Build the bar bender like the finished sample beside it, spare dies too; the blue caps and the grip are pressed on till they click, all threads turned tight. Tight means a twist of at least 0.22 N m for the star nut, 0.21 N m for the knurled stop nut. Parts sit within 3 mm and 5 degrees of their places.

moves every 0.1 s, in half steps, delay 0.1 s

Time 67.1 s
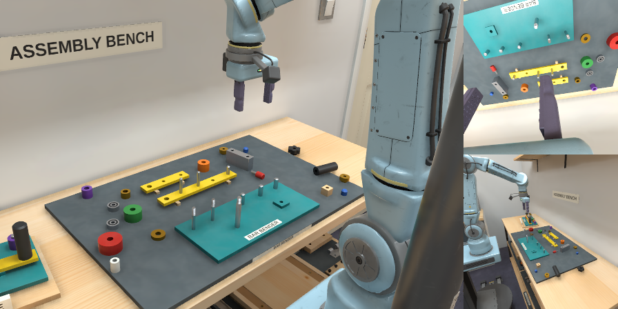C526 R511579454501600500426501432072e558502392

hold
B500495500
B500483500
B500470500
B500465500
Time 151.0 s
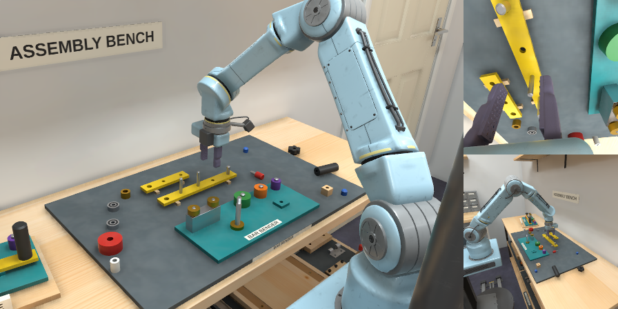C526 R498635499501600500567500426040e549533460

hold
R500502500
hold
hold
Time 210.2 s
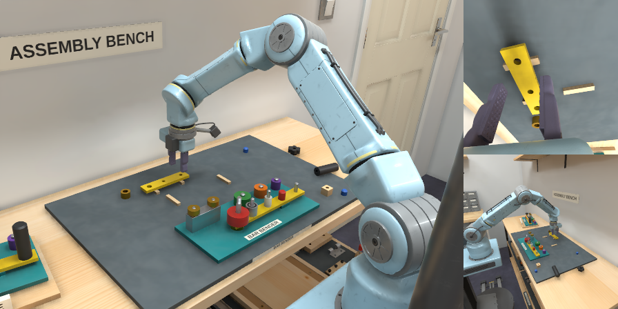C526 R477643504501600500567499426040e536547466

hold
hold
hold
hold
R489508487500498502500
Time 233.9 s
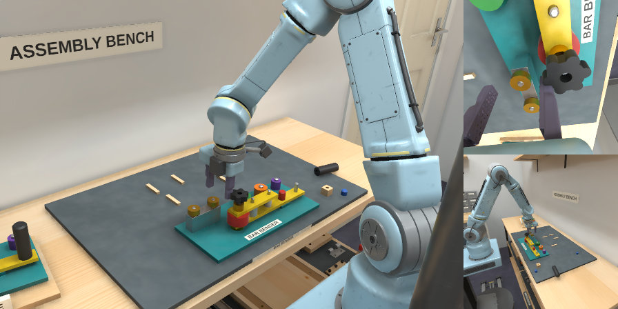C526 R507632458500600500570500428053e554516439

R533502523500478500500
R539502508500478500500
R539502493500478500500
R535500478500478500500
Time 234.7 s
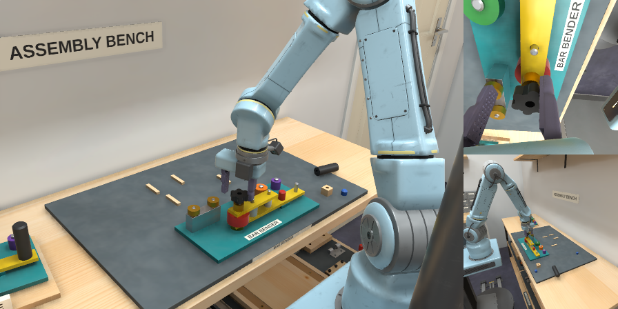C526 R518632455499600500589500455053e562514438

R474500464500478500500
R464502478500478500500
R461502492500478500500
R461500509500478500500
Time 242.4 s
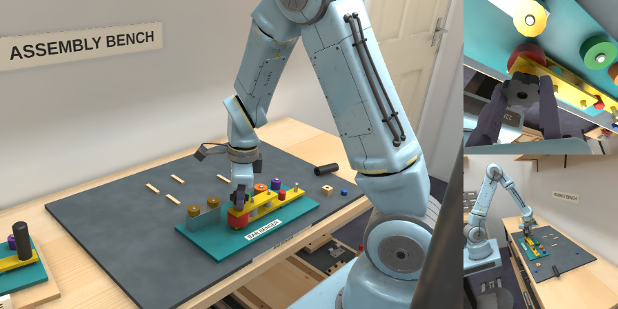C526 R514633460501600500507500600036e532515417

R504502501500578502500
R500502502500548502500
hold
R493502504500504502500
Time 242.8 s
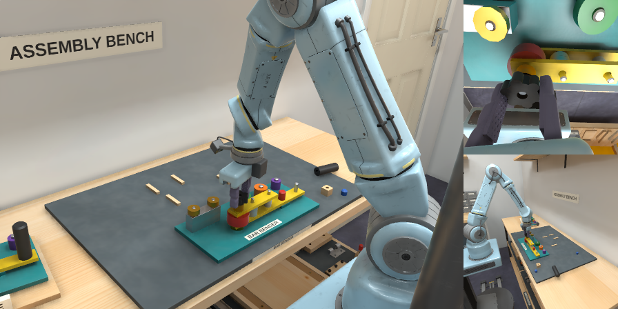C526 R517633459501600500555499584036e529516413

hold
hold
R498502501500534502500
R500502498500570502500
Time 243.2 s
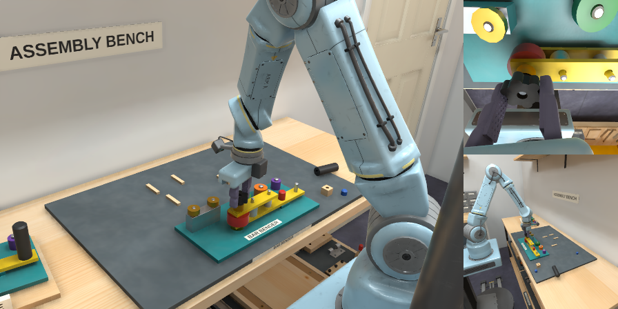C526 R517633459501600500556499583036e529516413

R501502496500584502500
R501502496500580502500
R498502500500550502500
hold
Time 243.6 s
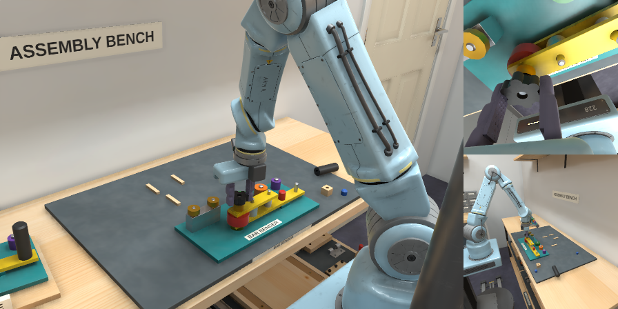C526 R518633457501600500590499543036e525517408

hold
R495502503500526502500
R498502500500552502500e474514481
R497504497500560502500e451526465
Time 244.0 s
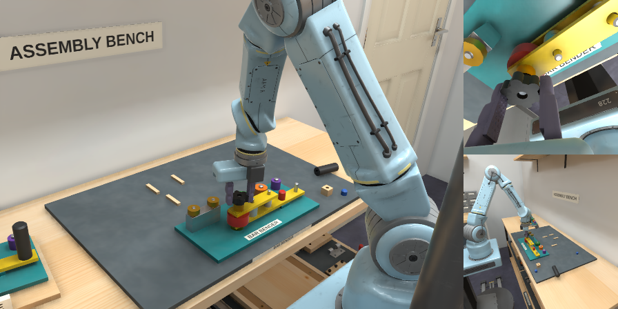C526 R518633456501600500596499528036e523517407

R496504499500556502500e440536460
R495502503500536502500e457528473
hold
R496502507501506502500
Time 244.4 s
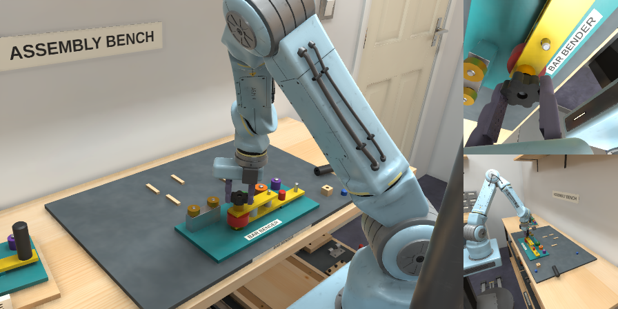C526 R518633455501600500600499494036e514523399

hold
hold
R496502507500504502516
hold
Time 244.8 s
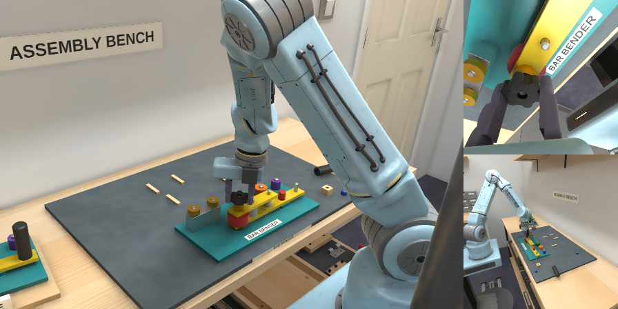C526 R518633455501600500600499493036e514523399

hold
R495502503501502502500
hold
R498502501e492504498
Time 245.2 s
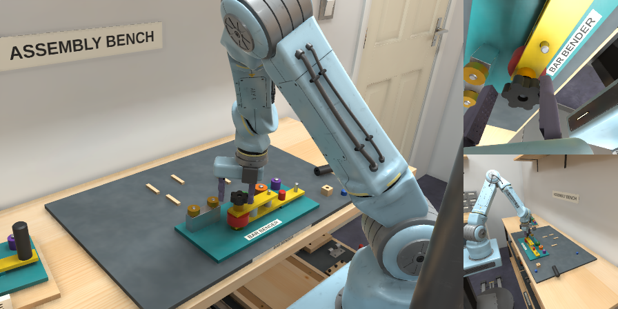C526 R519633455500600500600500491052e514523399

R501502502500492500500e492506500
R500502506500456500500
R498500514500416500500
R493500519502398500500
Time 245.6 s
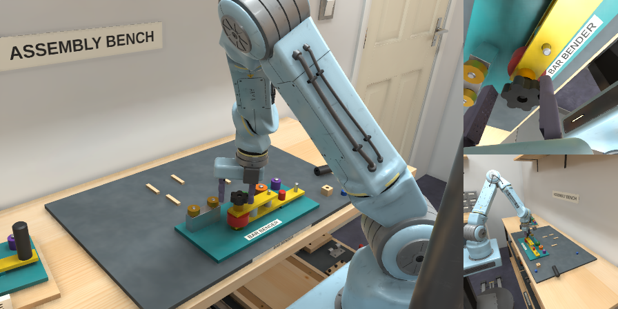C526 R519634456500600500600500505052e514523400

R489500518502394500500
R486500515500396500500
R485500511500394500500
R483498508500394502500
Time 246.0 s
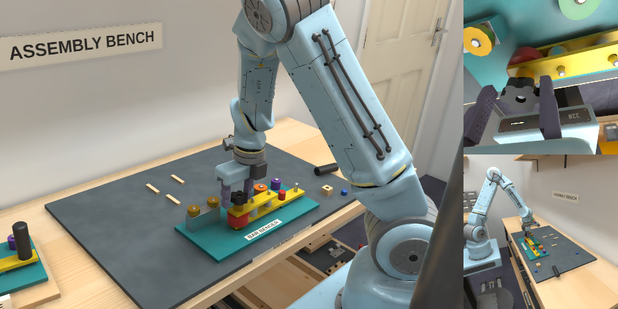C526 R517634460500600500569500572052e521519408

R484498504500394502500
R483500502502396500500
R482500497502394500500
R483500494502394500500
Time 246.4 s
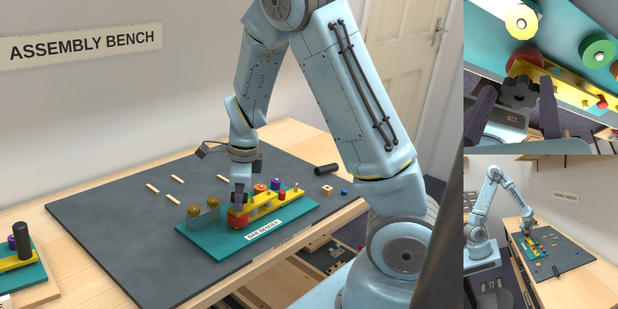C526 R513634461500600500497500600052e527517414

R485500492500398500500
R486500488500398500500
R487500486502396500500
R492500483502396500500
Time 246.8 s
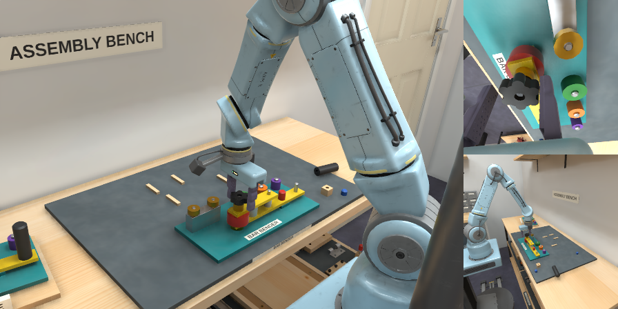C526 R510634459500600500427500569052e532515417

R496500483500402498500
R503500488500438498500
R505500495500480500474
hold
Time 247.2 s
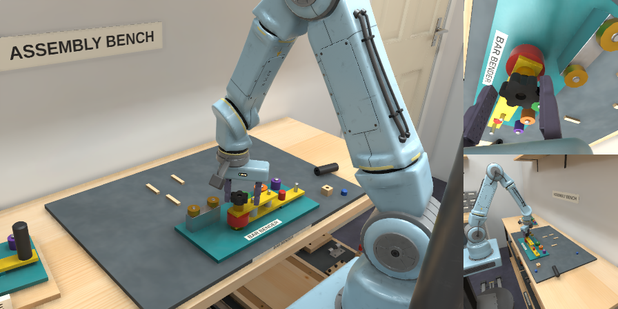C526 R509634456501600500400500510052e536514419

R504500499
hold
hold
hold
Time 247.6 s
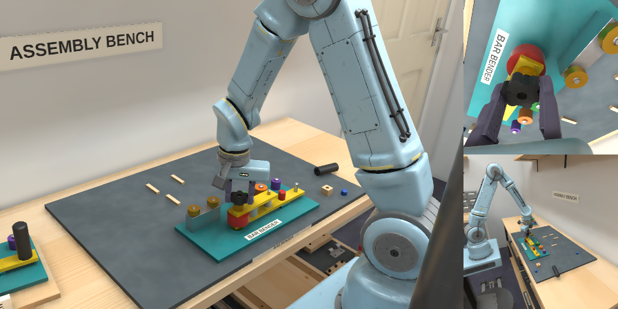C526 R509634456500600500400500508037e536514420

R504500499500508500500
R503500503500530500500
R505500505500552500500
R503500505500542500500
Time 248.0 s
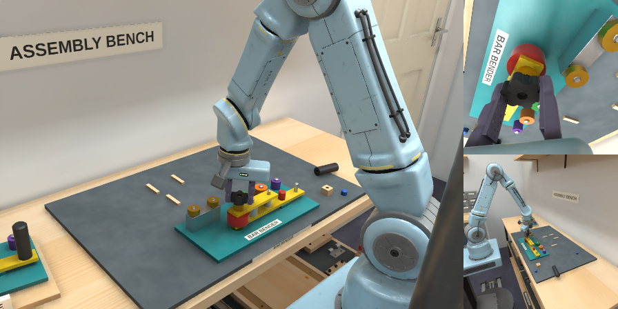C526 R509634456500600500401500514036e536514419

hold
R502500500500512500500
hold
hold
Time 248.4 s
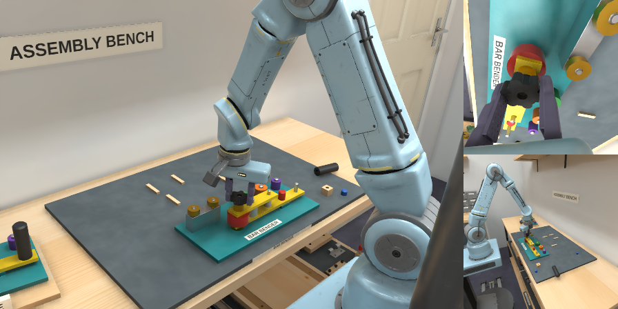C526 R509634457500600500404500529036e535514419

R502500499498508500510
hold
hold
R502500499500504500500
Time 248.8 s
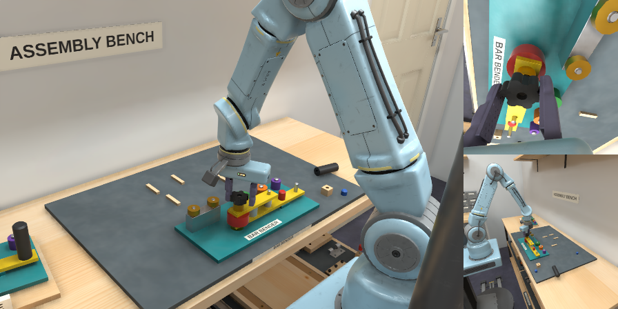C526 R509634457500600500405500531047e535514419

hold
hold
R502496500
R501478502
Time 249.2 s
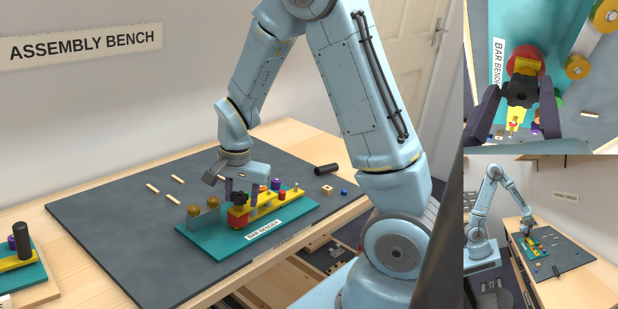C526 R509634457500600500405500532047e535514419

R502460509500500500480
R507464537500494500500
R510484567500484500500
R508498574500466500500
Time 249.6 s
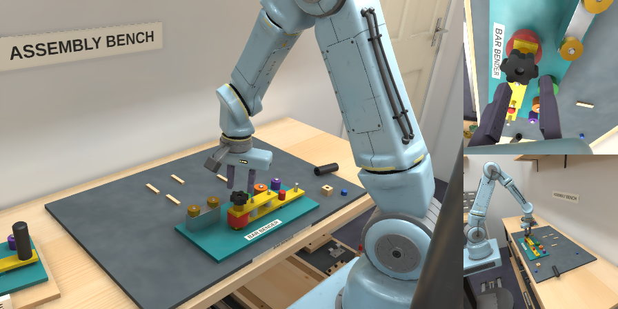C526 R510627462500600500404500529028e538513417

R506504564500450500500
R508510574502444500500
R513514596502442500500
R514514607500442500500
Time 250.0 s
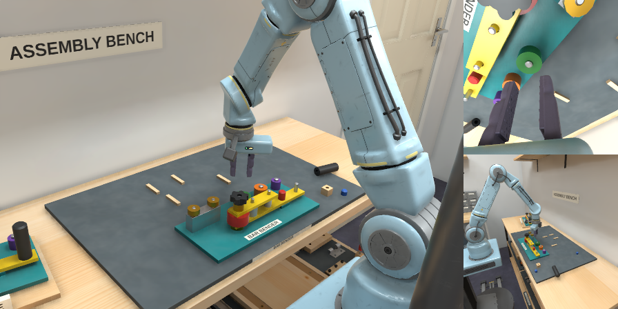C526 R512629479500600500400500493027e539516428

R513514609500442500500
R514516607502442500500
R514516607502442500500
R513514609502442500500
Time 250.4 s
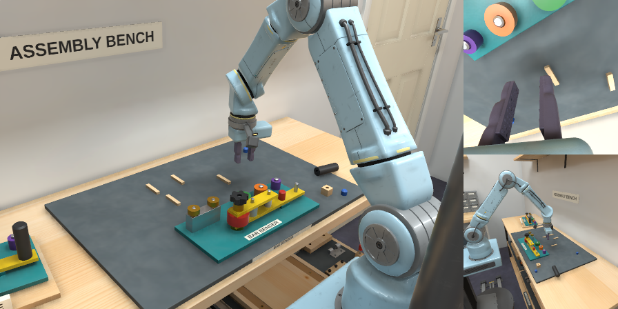C526 R515632502500600500413500451027e541525445

R513514609502442500500
R514514607502442500500
R514516605500442500500
R513516602500442500500
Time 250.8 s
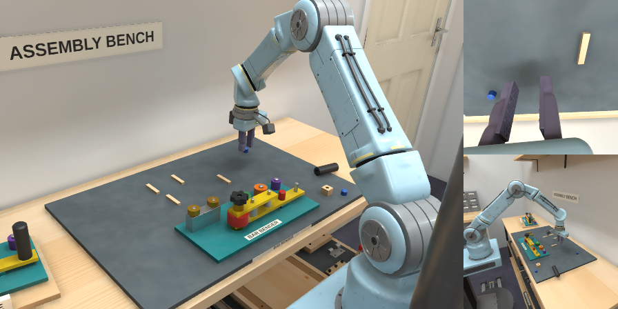C526 R518635526500600500442500418027e546537462

R512516600502440500500
R509512577502442500500
R507510560502444500500
R506516557502462500500
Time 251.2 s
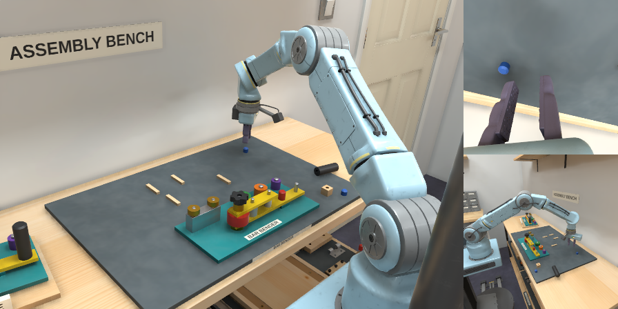C526 R521639545501600500483500401027e550553475

R507522562500484500500
R503524546
R501518521
R500508506502500500500
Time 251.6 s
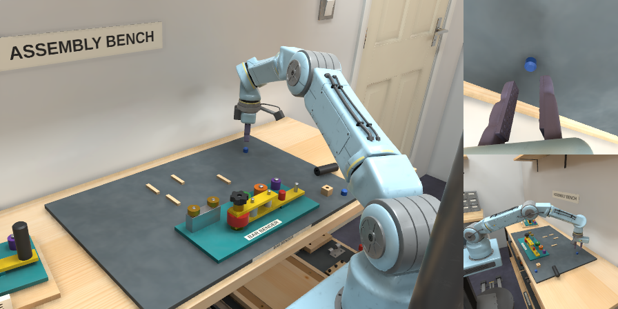C526 R522643556501600499495499400027e550567482

hold
hold
hold
R500514500
R500530500
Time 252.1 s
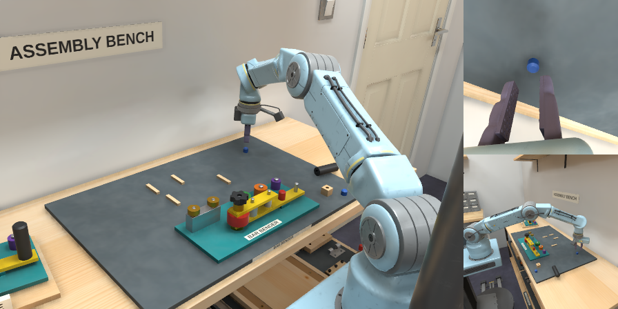C526 R522644556500600500495500400027e550568483

R500540500
R500536500
R500528498
R500514500500500502481
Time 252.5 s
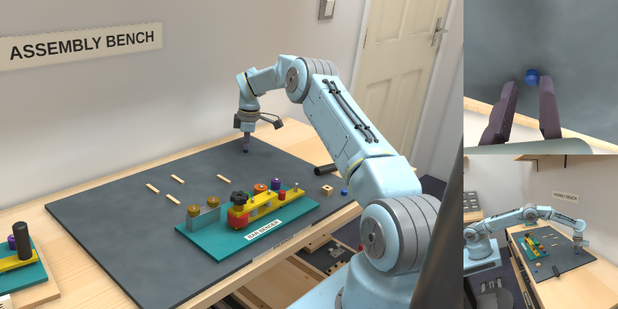C526 R522651556500600500495500400027e550572484

R501506502
R500502506500500500500
hold
hold
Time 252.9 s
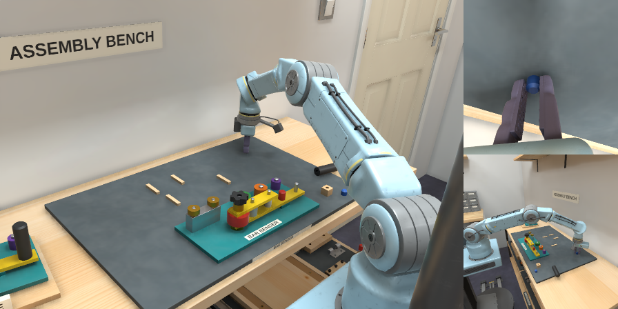C526 R523653557500600500495500400016e550574485

hold
R499482487
R500466469500498500500
R500462444500488500500
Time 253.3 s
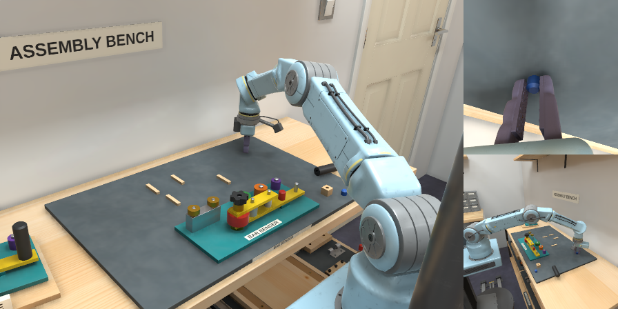C526 R522652556500600500495500400015e550572484

R500472426500478500500
R499476409500474500500
R499478399500472500500
R497480392500470500500
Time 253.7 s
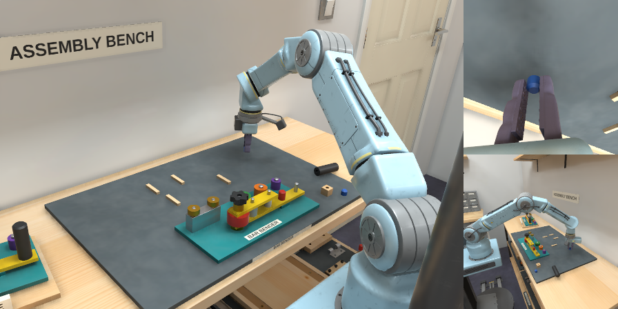C526 R522645540500600500509500400015e553553476

R497480390499470498500
R497480390499472498500
R499480392498472500500
R499480390500472500500
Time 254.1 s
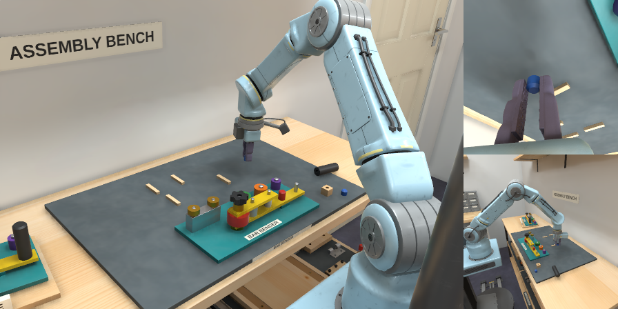C526 R522640517500600500530500405015e555536464

R499480390500472500500
R497480390498472500500
R499480392498472500500
R497482398500474500500
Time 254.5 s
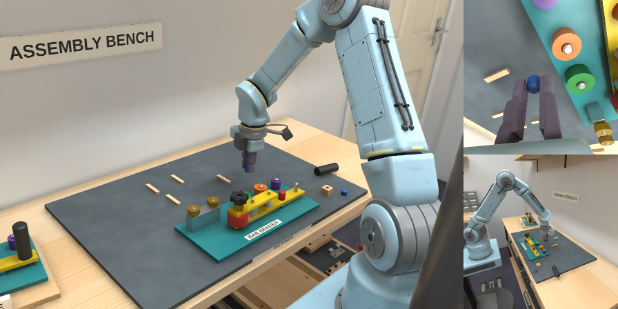C526 R521636493500600500550500413015e557524451

R498482404500476500500
R498486425498480500500
R500490451498486500500
R498496475
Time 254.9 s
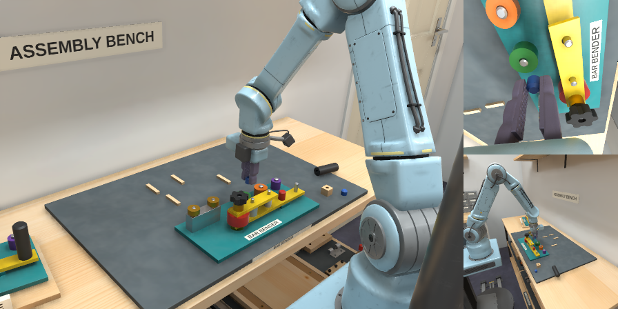C526 R521632473500600500565500424015e558516440

R499498487500498500500
R500500494
hold
R500500500
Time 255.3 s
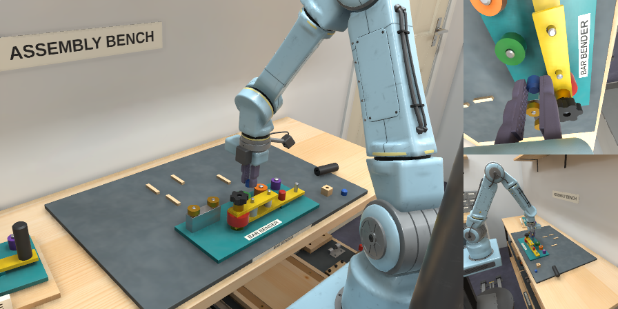C526 R521631469500600500567500426015e558514437

hold
R500500500
R506500485
R511502466498500500500
R511506464
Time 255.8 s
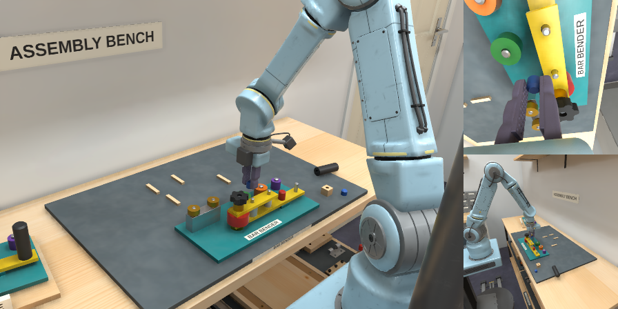C526 R521631467500600500567500426015e559514437

R507512473
R503516486
R501520494
R500520498
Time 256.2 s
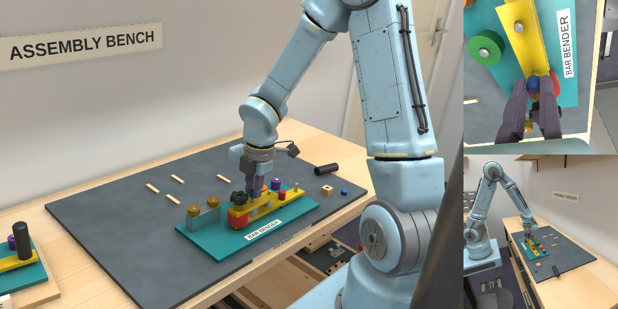C526 R523634462500600499567499426015e558513435

R500516500
R500514502
hold
hold
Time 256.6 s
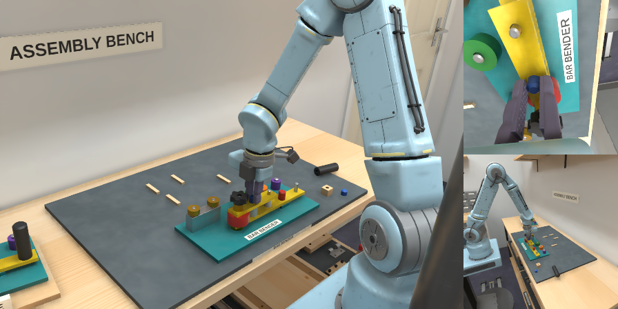C526 R523637462500600499567499426015e556515437

R500500502500500500510
R500500502500500500507
hold
hold
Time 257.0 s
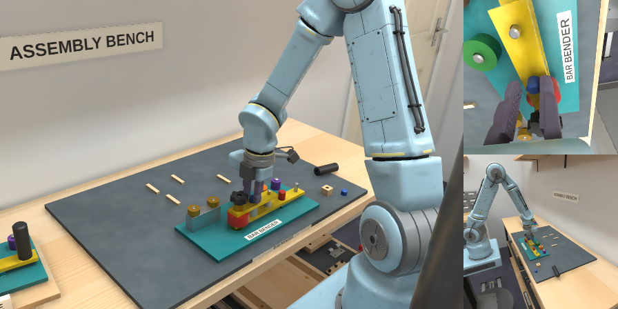C526 R523637462500600499567499426022e556515437

R500500502
R500500500
R500498500
R500488498
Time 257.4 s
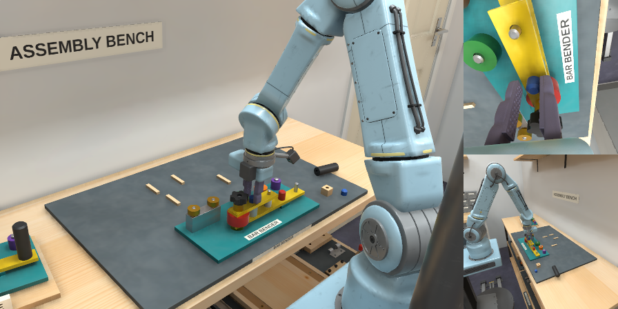C526 R523637462500600499567499426022e556515437

R500476500
R494478507
R486490515
R487500511
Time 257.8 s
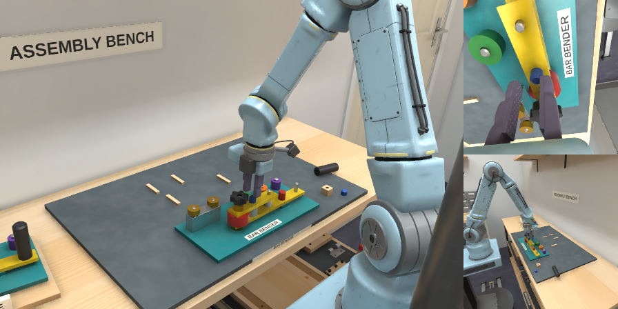C526 R522633462500600499567499426022e558513435

R495506505
R500514500
R500522500
R500526500
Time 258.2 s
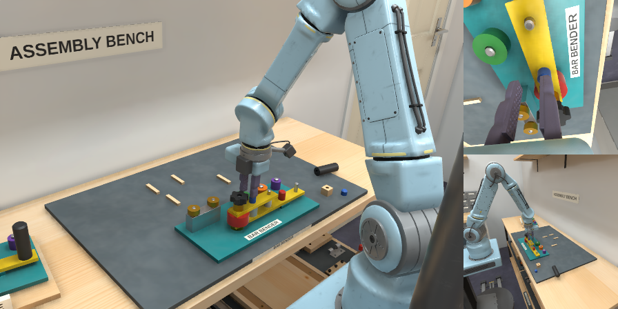C526 R521634464500600499567499426022e557515437

R502534500
R502536500
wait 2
R500516500
R505496503498500500504
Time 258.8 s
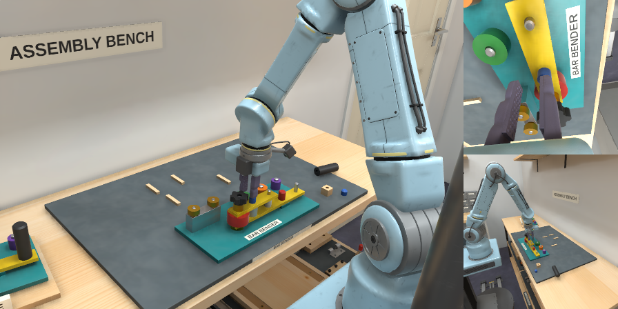C526 R521635464500600500567500426022e556515437

R530486518500500500500
R562482532502504500500
R580492541500508500500
R588504545500512500500
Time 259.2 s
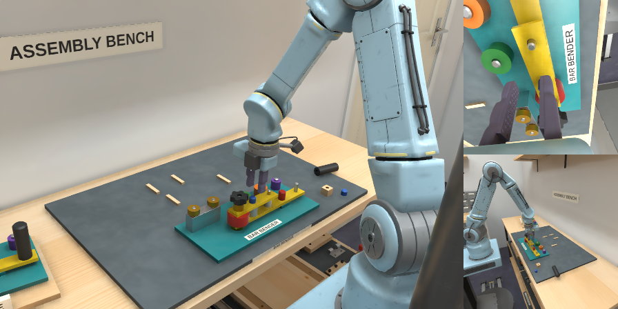C526 R528632467500600499566499425026e562513436

R592512550500514500500
R595512549500512500500
R593512549500510500500
R591514548502510499500
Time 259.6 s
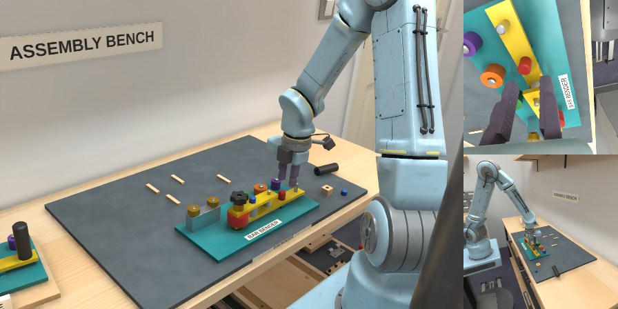C526 R547634477500600499559499419026e572514440

R591514548502510499500
R591512546500510500500
R593514547500514500500
R593518549500516500500
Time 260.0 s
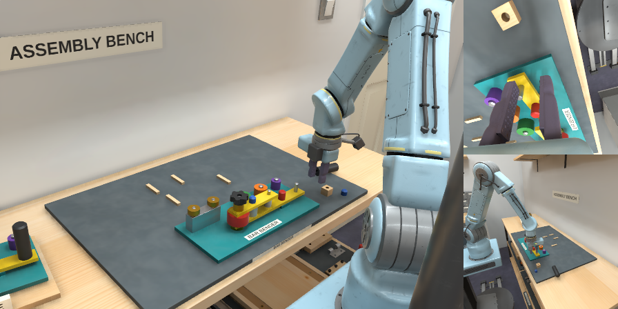C526 R567637488500600500553500415026e583517445

R578520541
R562522532500504498500
R540522521
R518518511
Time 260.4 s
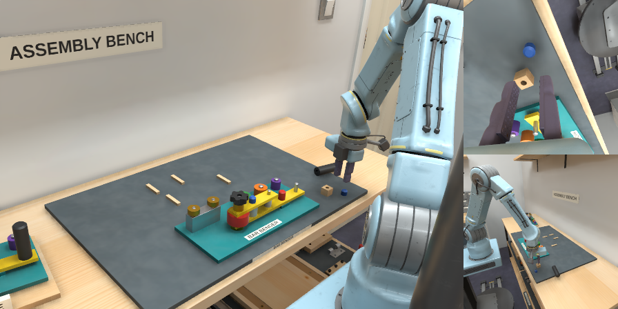C526 R584641496500600499546499411026e592523450

hold
R500502500
hold
hold
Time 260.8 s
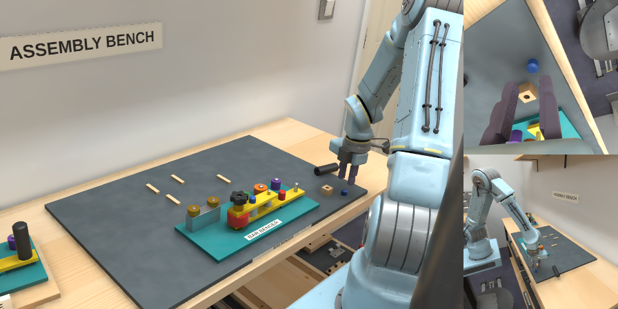C526 R587643498500600500546499411026e594524452

R498514501
R498530501
R500540502
R502538500
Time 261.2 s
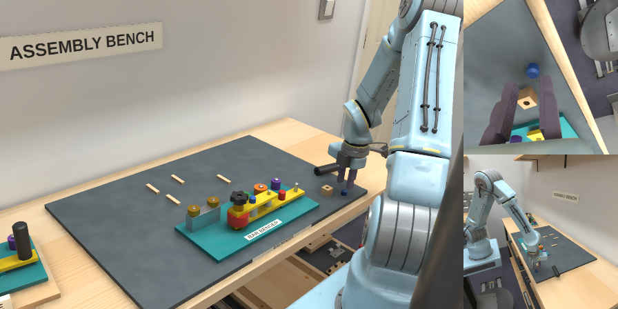C526 R587647498500600500546499411026e593526455

R500526500502500500500
R500514500502500500481
R500506502
R499502504
